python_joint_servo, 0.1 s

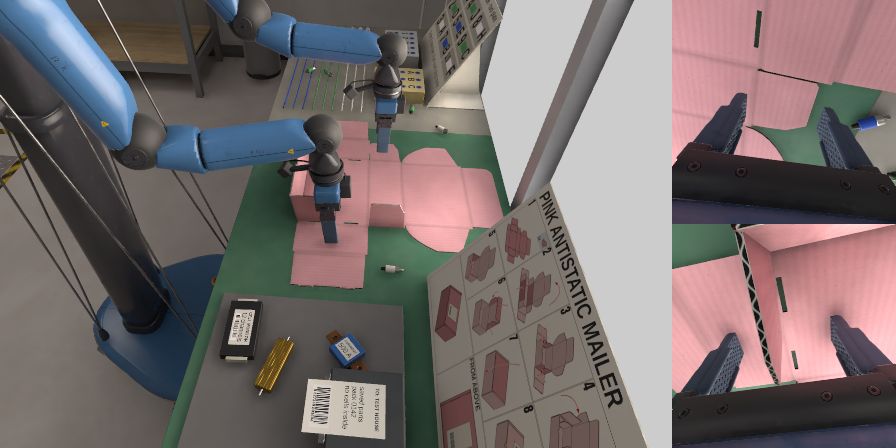R joints -13 11 83 -1 -89 12, 515 -119 16, 10 0 -100, -2 100 0, 94. L joints -5 32 56 4 -87 6, 618 155 44, 1 -6 -100, -3 100 -6, 76. Torso joints 816. Base. Camera 569 -814 731, -5 69 -72, 100 8 1
right.servo_j([-0.226, 0.199, 1.441, -0.018, -1.547, 0.210])
right.gripper.move(0.094)
left.servo_j([-0.087, 0.562, 0.976, 0.061, -1.526, 0.113])
left.gripper.move(0.076)
torso.move(0.816)
base.move(0.000, 0.000, 0.000)

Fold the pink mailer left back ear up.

right.servo_j([-0.225, 0.201, 1.400, -0.019, -1.509, 0.207])
left.servo_j([-0.087, 0.574, 0.950, 0.061, -1.516, 0.112])
torso.move(0.815)
